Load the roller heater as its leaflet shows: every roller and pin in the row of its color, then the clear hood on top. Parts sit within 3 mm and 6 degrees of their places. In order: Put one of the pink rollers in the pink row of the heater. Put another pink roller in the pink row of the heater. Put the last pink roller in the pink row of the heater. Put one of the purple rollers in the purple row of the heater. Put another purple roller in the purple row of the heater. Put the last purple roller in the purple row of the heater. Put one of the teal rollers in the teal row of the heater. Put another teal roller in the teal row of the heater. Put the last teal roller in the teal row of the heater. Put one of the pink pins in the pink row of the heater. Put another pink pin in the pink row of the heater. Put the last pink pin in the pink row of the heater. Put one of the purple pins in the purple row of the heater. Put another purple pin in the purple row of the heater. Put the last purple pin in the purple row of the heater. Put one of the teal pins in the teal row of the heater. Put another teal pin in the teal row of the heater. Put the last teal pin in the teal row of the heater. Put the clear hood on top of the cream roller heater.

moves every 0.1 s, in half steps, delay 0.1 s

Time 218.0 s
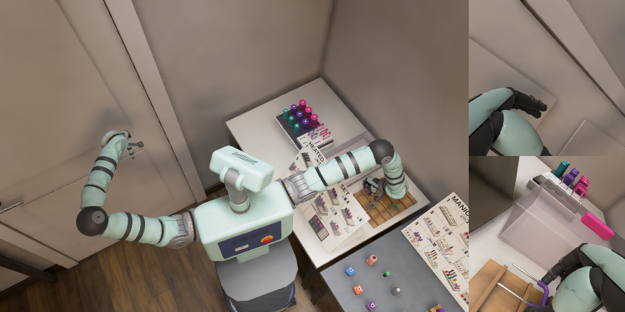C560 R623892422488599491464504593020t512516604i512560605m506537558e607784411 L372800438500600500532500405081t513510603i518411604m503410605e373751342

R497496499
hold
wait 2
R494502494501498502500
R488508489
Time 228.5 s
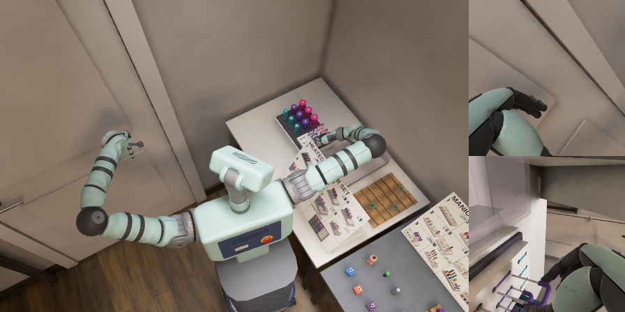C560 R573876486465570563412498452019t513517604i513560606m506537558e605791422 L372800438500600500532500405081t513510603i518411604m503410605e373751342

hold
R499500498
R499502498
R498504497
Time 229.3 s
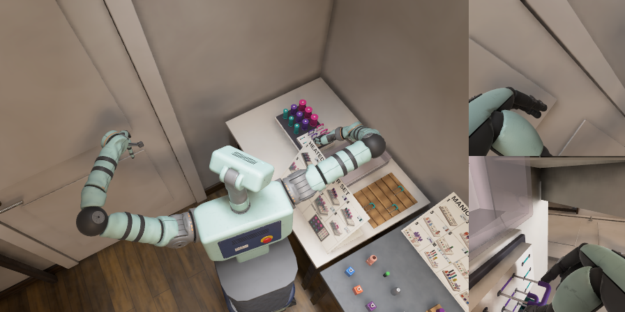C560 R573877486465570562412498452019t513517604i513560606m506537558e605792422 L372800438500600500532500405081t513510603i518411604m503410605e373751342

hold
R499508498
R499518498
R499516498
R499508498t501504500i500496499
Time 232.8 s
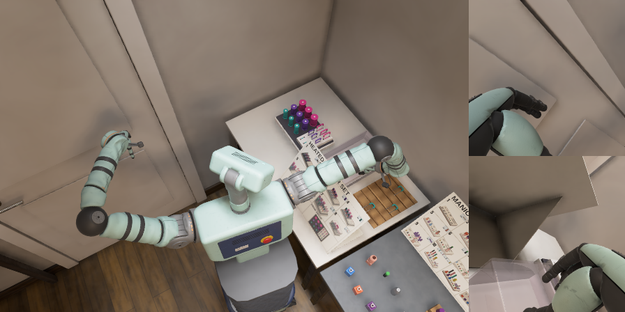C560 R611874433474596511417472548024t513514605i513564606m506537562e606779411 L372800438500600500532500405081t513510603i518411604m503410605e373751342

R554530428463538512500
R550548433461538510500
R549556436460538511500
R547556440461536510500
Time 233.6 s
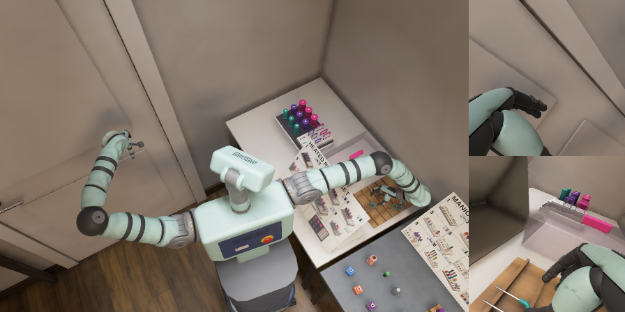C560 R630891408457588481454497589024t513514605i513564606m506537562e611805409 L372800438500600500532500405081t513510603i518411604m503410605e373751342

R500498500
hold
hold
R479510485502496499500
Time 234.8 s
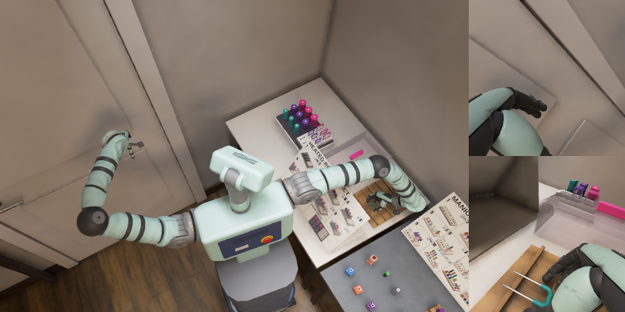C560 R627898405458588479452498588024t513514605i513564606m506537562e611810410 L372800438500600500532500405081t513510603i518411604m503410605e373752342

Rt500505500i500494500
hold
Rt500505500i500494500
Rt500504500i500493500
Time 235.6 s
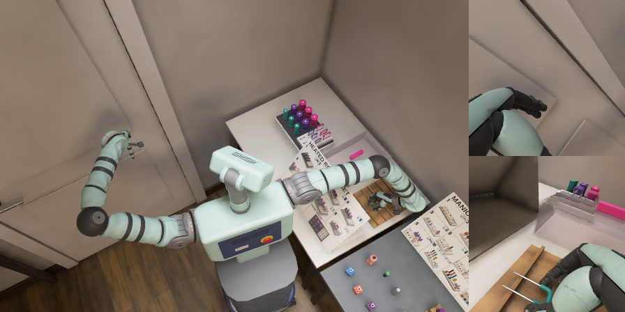C560 R627898405458588479452498588015t513519604i513556606m506537562e611810410 L372800438500600500532500405081t513510603i518411604m503410605e373752342

Rt501507499i501494498
Ri500495499m500500497
Rm500500498
Rt500506499m500500498
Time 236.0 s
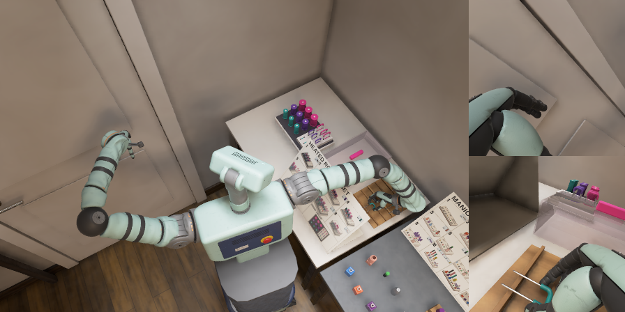C560 R627898405458588479452498588015t513520604i512556605m506537559e611810410 L372800438500600500532500405081t513510603i518411604m503410605e373752342

hold
hold
R508484505512500481500
R515472509521500463500
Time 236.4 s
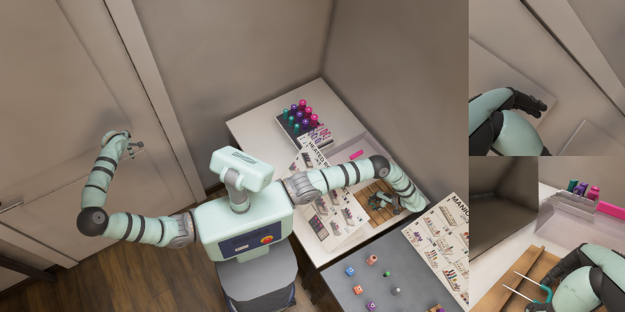C560 R628897406463591482452498588014t513520604i512556605m506537558e611807410 L372800438500600500532500405081t513510603i518411604m503410605e373752342

R514470508524500456500
R509476504523500457500
R502488499518500465500
R495496496515500474500
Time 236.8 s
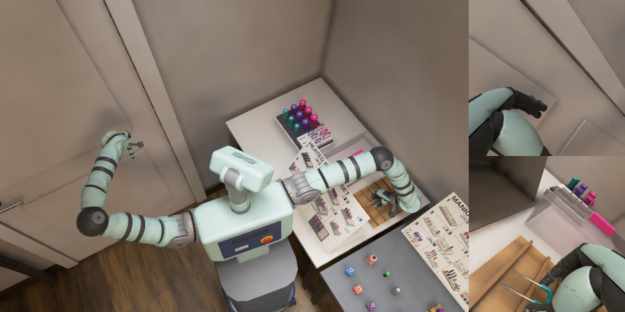C560 R631894407492600498452498587014t513520604i512556605m506537558e610794410 L372800438500600500532500405081t513510603i518411604m503410605e373752342

R494500494512500478500
R491502494510500479500
R486500492507500489500
R482496490
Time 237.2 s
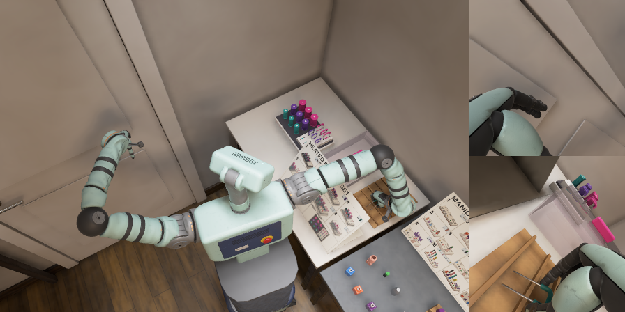C560 R629894407506600506451498587014t513520604i512556605m506537558e610791410 L372800438500600500532500405081t513510603i518411604m503410605e373752342

R485490491
R489484493500500500500
R491480494
R490480492
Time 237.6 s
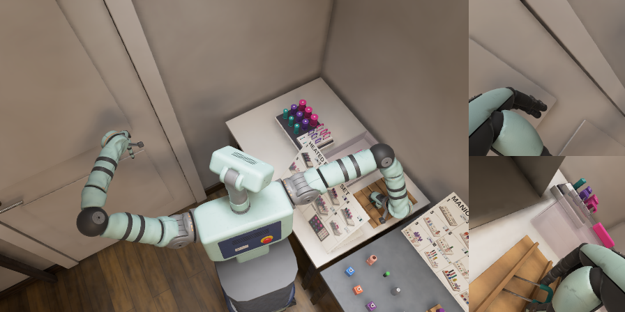C560 R627892405507600506451498587014t513520604i512556605m506537558e609788410 L372800438500600500532500405081t513510603i518411604m503410605e373752342

R491480494
R495476496
R497464499
R498448501501498502500
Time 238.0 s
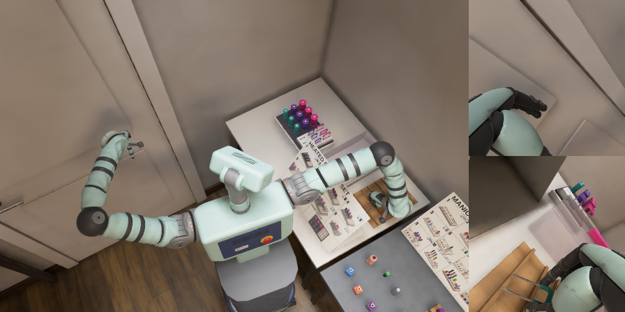C560 R626887404507600506451498587014t513520604i512556605m506537558e608783410 L372800438500600500532500405081t513510603i518411604m503410605e373752342

R500418507502492506500
R500394519503486512500e470424490
R502390544505478518500
R504400571507472522500
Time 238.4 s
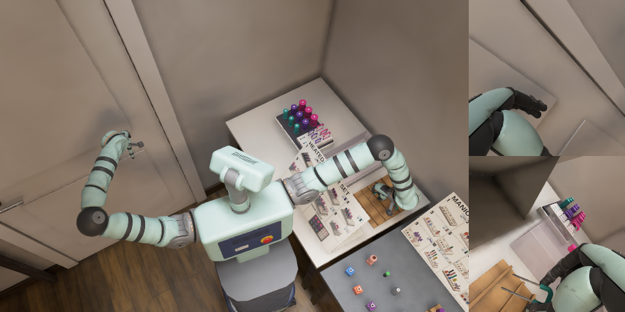C560 R626866410498600508443492582014t513520604i512556605m506537558e602769408 L372800438500600500532500405081t513510603i518411604m503410605e373751342

R504424592509470522500
R501444606512470523500
R497462615514472522500
R490474620517474520500
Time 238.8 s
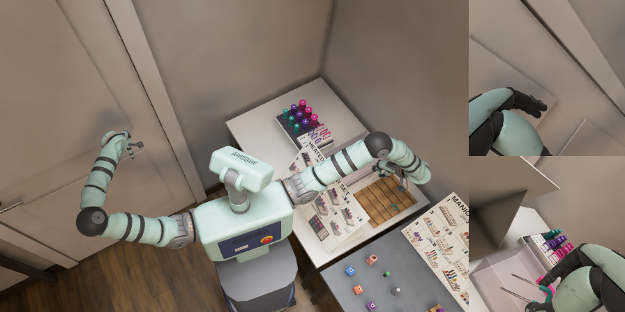C560 R625854433480597513429476566013t513521604i513555605m506537558e601768409 L372800438500600500532500405081t513510603i518411604m503410605e373751342

R482484621521476518500
R470492618521476515500
R456496613524476511500
R442496607528478506500
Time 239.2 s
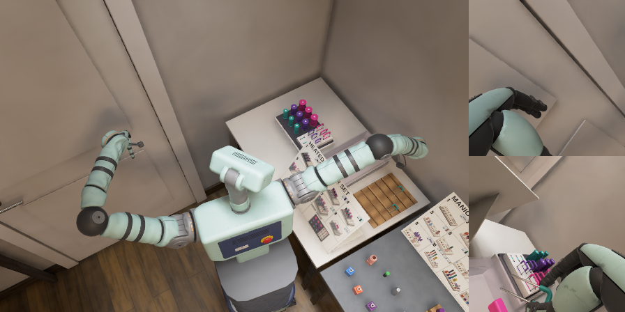C560 R619852459465591521422459547012t513521604i513555605m506537558e605778412 L372800438500600500532500405081t513510603i518411604m503410605e373751342

R427496598528478503500
R412498586530478502500
R398498571534478498500
R389496561535478495500
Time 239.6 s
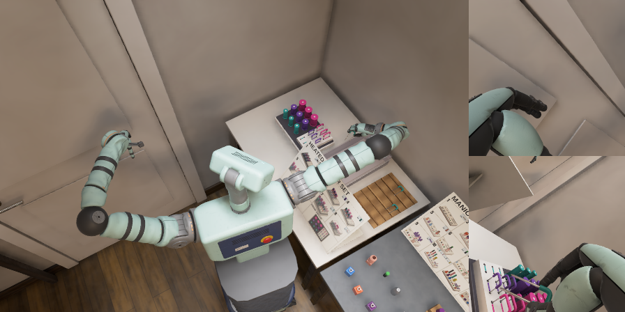C560 R601852479460585534416451523012t513521604i513555605m506537558e605782415 L372800438500600500532500405081t513510603i518411604m503410605e373751342

R383496548534476490500
R378498539535476488500
R375498531537474484500
R377500526537474479500
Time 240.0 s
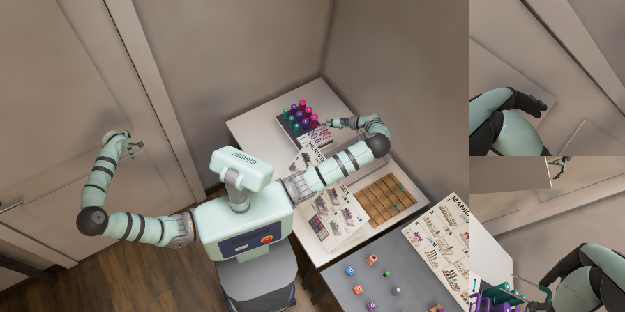C560 R575852489460578548410457494012t513521604i513555605m506537558e605781417 L372800438500600500532500405081t513510603i518411604m503410605e373751342

R388510521536474478500
R405528515536472475500
R442568506535470473500
R478602499534470471500
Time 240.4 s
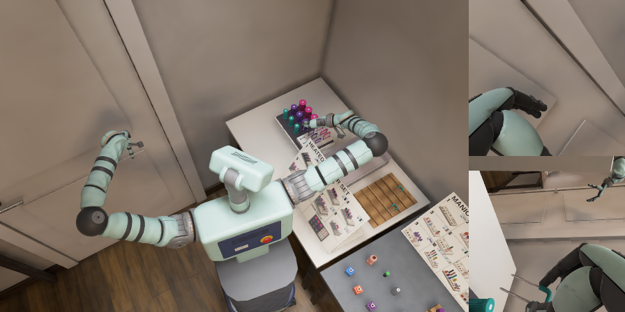C560 R555860493462571560408480465012t513521604i513555605m506537558e605788421 L371800438500600500532500405081t513510603i518411604m503410605e373751342

R498594497526476477500
R502564496518484484500
R500530496510492489500
hold
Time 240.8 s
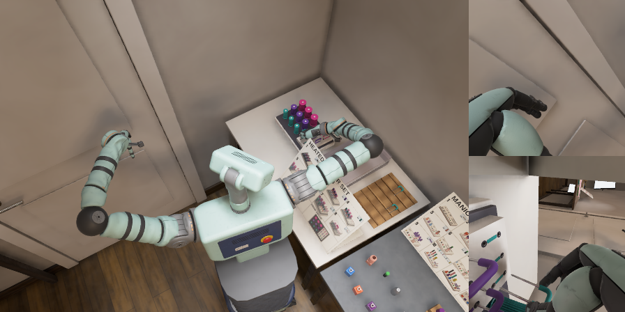C560 R555876493463567565413498451012t513521604i513555605m506537558e605797425 L372800438500600500532500405081t513510603i518411604m503410605e373751342

R498496497
hold
R499498498501502502500
R498502494513502509500
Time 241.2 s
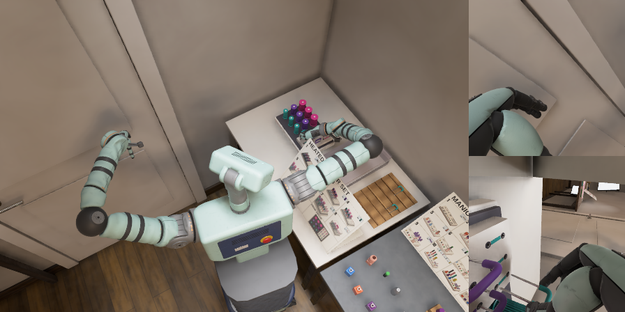C560 R555876493463566565412498452012t513521604i513555605m506537558e605797425 L372800438500600500532500405081t513510603i518411604m503410605e373751342

R498504489522502512500
R500502493517500508500
R500500496
R499500498503500501500
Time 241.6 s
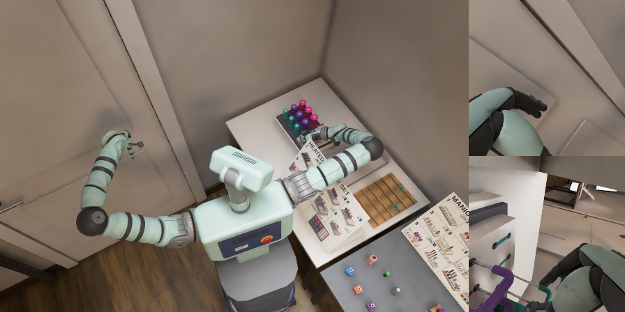C560 R555877492460557572412498452012t513521604i513555605m506537558e605799423 L372800438500600500532500405081t513510603i518411604m503410605e373751342

R499502498
R499504498
R501504497
R501502497
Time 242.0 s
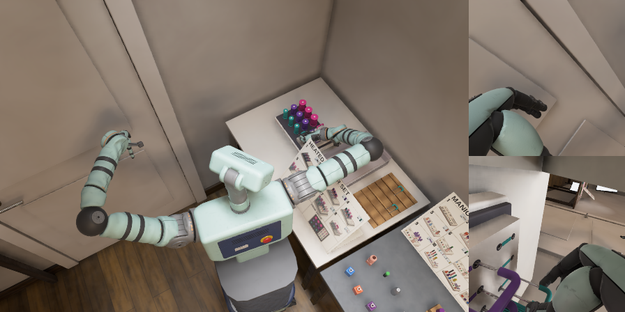C560 R555878493460556572412498452012t513521604i513555605m506537558e606800424 L372800438500600500532500405081t513510603i518411604m503410605e373751342

hold
hold
hold
R499506498e496506509
R499516498
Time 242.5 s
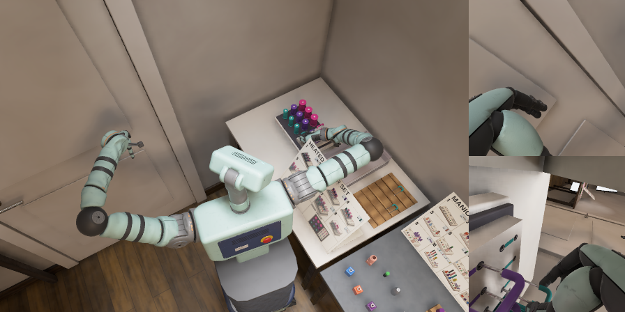C560 R555879493460556572412498452012t513521604i513555605m506537558e605801424 L372800438500600500532500405081t513510603i518411604m503410605e373751342

R499516498
R501510497t500503500i500497500
Rt500501500i500499500
Rt500499500i500501500
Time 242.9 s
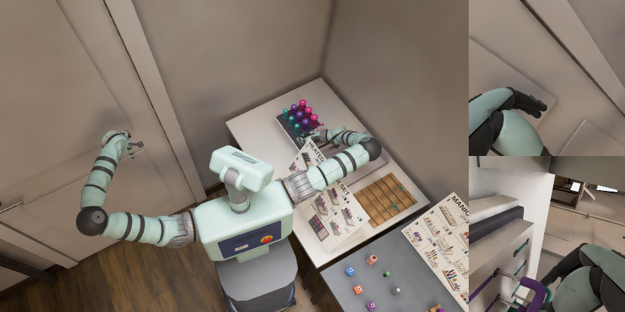C560 R555882493460556572412498452012t513521604i512555606m506537558e605803425 L372800438500600500532500405081t513510603i518411604m503410605e373751342

Rt500499500
Rt500498500i500502500
Rt500497500i500503500
Rt500496500i500504500
Rt500498500i500504500m500500501
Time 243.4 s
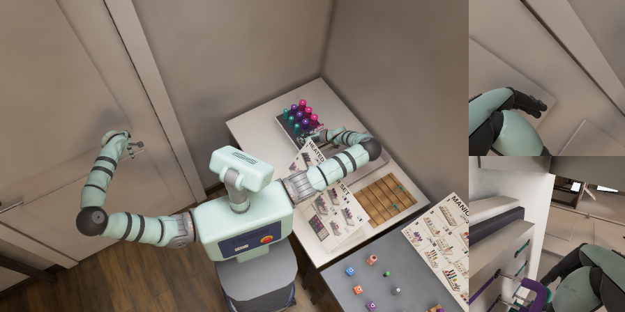C560 R555882492460556572412498452016t512518604i513558606m506537558e605803425 L372800438500600500532500405081t513510603i518411604m503410605e373751342

Ri500503500m500499503
Rm500500504
hold
hold
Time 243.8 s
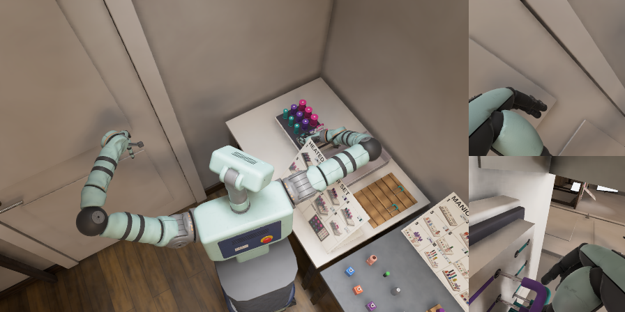C560 R555882492460556572412498452020t512517604i513561606m506536561e605803425 L372800438500600500532500405081t513510603i518411604m503410605e373751342

R499472498
R502448496500502500500t500498500i500502500m499500501
R518436479496506500500i500503500
R538436459492514503500
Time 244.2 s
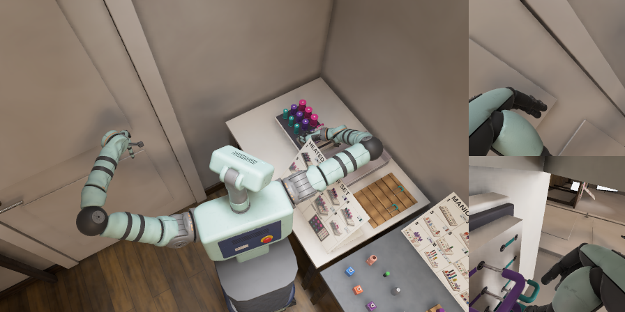C560 R556875492461557572411498454021t512516604i513562606m505537562e606794422 L372800438500600500532500405081t513510603i518411604m503410605e373751342

R562456437489524505500
R579480419483534506500
R588490414481538507500
R590492415481540507500
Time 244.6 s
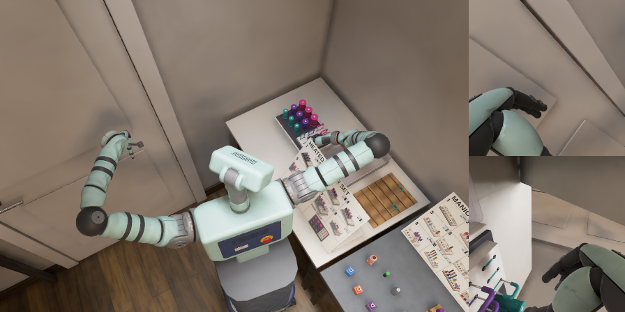C560 R571868477474564573404491474023t512515604i513564606m505537562e604777414 L372800438500600500532500405081t513510603i518411604m503410605e373751342

R589494416481540507500
R590494415480538506500
R589494413480538506500
R589494413480540506500
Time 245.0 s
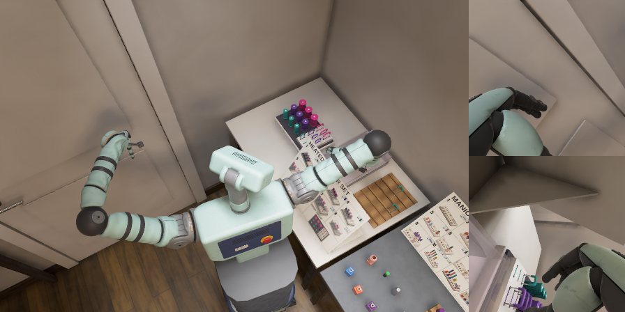C560 R591867459492573568401485505023t512515604i513564606m505537562e600768411 L372800438500600500532500405081t513510603i518411604m503410605e373751342

R592498413480540506500
R590502415480540506500
R589510416481540507500
R589518416481540507500
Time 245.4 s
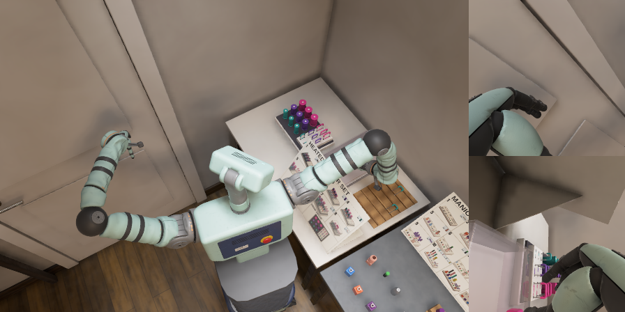C560 R611868440507583556408483537023t512515604i513564606m505537562e601769411 L372800438500600500532500405081t513510603i518411604m503410605e373751342

R587528417480540506500
R586536419479540504500
R583544422480540506500
R581552423480542506500
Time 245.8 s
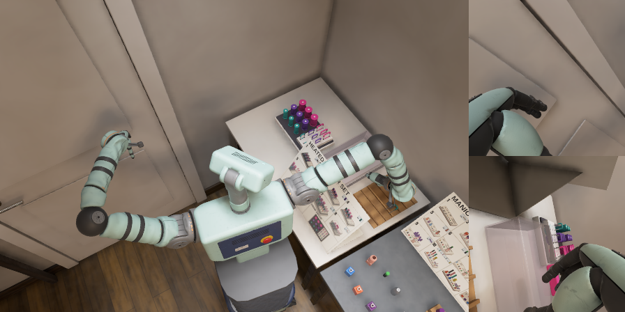C560 R631875422517591539425487564023t512515604i513564606m505537562e607780410 L372800438500600500532500405081t513510603i518411604m503410605e373751342

R581554425479542504500
R577554428479540504500
R558548442483532503500
R536538463489522502500
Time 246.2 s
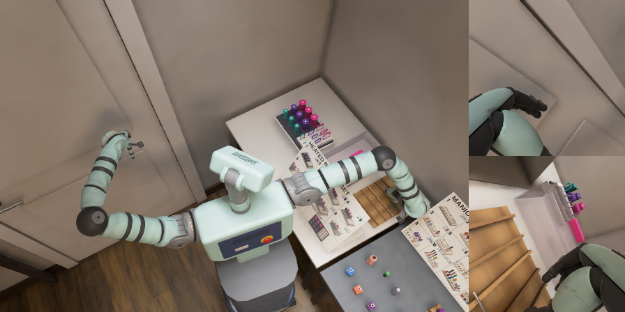C560 R648887406521596519447495585023t512515604i513564606m505537562e612796406 L372800438500600500532500405081t513510603i518411604m503410605e373751342

R515520483494512499500
hold
hold
R499498498
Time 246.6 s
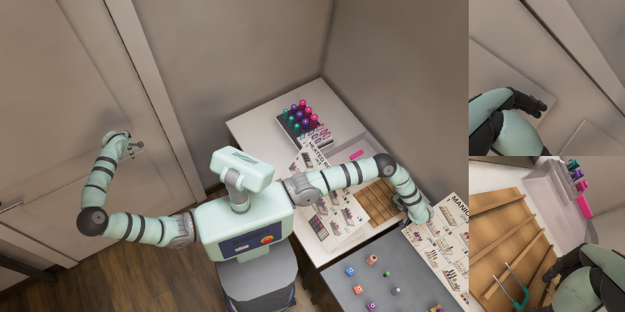C560 R652891403522597514453497588023t512515604i513564606m505537562e612799405 L372800438500600500532500405081t513510603i518411604m503410605e373751342

hold
R499498498
R496500498
R490510492500498500500
